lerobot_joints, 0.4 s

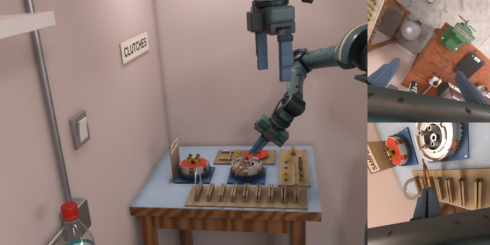R joints 47 74 -80 135 17 -78 7, 393 -322 139, 59 -25 -77, -71 30 -64, 2. L joints 139 22 -127 58 -45 103 -154, 516 213 537, 0 0 -100, 0 100 0, 110. Torso joints 500. Base. Camera 823 1022 724, -14 -94 -31, -98 18 -9
{"right_j1.pos": 46.6, "right_j2.pos": 74.0, "right_j3.pos": -80.5, "right_j4.pos": 135.1, "right_j5.pos": 17.3, "right_j6.pos": -77.7, "right_j7.pos": 6.6, "right_grip.pos": 2, "left_j1.pos": 139.4, "left_j2.pos": 21.6, "left_j3.pos": -127.5, "left_j4.pos": 58.2, "left_j5.pos": -44.8, "left_j6.pos": 102.8, "left_j7.pos": -153.6, "left_grip.pos": 100, "t1.pos": 500.4, "forward.pos": 0.0, "left.pos": 0.0, "turn_left.pos": 0.0}

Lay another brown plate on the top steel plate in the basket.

{"right_j1.pos": 29.5, "right_j2.pos": 78.5, "right_j3.pos": -89.9, "right_j4.pos": 128.6, "right_j5.pos": -33.1, "right_j6.pos": -77.5, "right_j7.pos": 31.9, "right_grip.pos": 0, "left_j1.pos": 139.4, "left_j2.pos": 21.6, "left_j3.pos": -127.5, "left_j4.pos": 58.2, "left_j5.pos": -44.9, "left_j6.pos": 102.8, "left_j7.pos": -153.6, "left_grip.pos": 100, "t1.pos": 500.4, "forward.pos": 0.0, "left.pos": 0.0, "turn_left.pos": 0.0}
